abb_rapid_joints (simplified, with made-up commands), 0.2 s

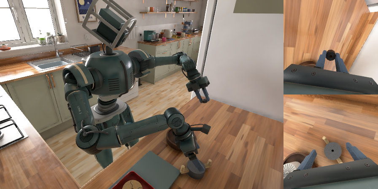R joints 69 23 -62 83 -123 74 19, 613 -50 88, 45 30 -84, 55 -84 0, 96. L joints 88 65 -79 122 -115 83 154, 489 277 161, 55 6 -83, 83 10 55, 29. Torso joints 426. Base. Camera 738 -527 596, -59 66 -47, 74 67 0
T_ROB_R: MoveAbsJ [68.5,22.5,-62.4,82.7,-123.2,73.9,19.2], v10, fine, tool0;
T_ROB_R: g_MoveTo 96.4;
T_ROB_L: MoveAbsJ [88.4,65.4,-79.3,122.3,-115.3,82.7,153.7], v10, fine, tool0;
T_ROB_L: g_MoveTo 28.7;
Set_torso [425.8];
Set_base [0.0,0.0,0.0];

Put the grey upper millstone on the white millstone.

T_ROB_R: MoveAbsJ [67.8,22.6,-62.7,82.6,-123.9,73.0,19.3], v50, fine, tool0;
T_ROB_L: g_MoveTo 0.0;
Set_base [-0.2,0.0,0.0];
